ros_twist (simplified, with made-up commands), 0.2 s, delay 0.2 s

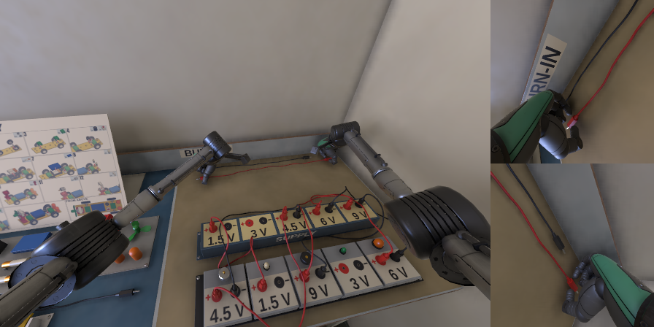R 740 -354 1, 0 -43 -90, 96 26 -13, 12, tips 17 28 106, 17 66 107, 7 44 74, -10 40 66, -21 39 59. L 627 158 2, -20 38 -90, -97 -19 13, 12, tips 18 -28 107, 17 -66 108, 6 -43 74, -10 -40 66, -21 -39 59. Base. Head 0 31. Camera 161 0 472, 76 0 -65, 0 -100 0

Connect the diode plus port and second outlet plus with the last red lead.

right_twist: {linear: {x: 0.000, y: 0.000, z: 0.002}, angular: {x: 0.00, y: 0.00, z: 0.00}}
right_gripper: {position: 0.005}
right_thumb: {thumb_x: 0.000, thumb_y: 0.025, thumb_z: 0.000}
right_index: {index_x: 0.000, index_y: -0.026, index_z: -0.002}
right_middle: {middle_x: 0.000, middle_y: 0.000, middle_z: 0.000}
right_ring: {ring_x: 0.000, ring_y: 0.000, ring_z: 0.000}
right_little: {little_x: 0.000, little_y: 0.000, little_z: 0.000}
left_twist: {linear: {x: 0.000, y: 0.000, z: 0.000}, angular: {x: 0.00, y: 0.00, z: 0.00}}
left_gripper: {position: 0.005}
left_thumb: {thumb_x: -0.002, thumb_y: -0.023, thumb_z: 0.000}
left_index: {index_x: 0.006, index_y: 0.027, index_z: 0.001}
left_middle: {middle_x: 0.000, middle_y: 0.000, middle_z: 0.000}
left_ring: {ring_x: 0.000, ring_y: 0.000, ring_z: 0.000}
left_little: {little_x: 0.000, little_y: 0.000, little_z: 0.000}
cmd_vel: {linear: {x: 0.000, y: 0.000}, angular: {z: 0.00}}
head: {pan: 0.00, tilt: 0.00}
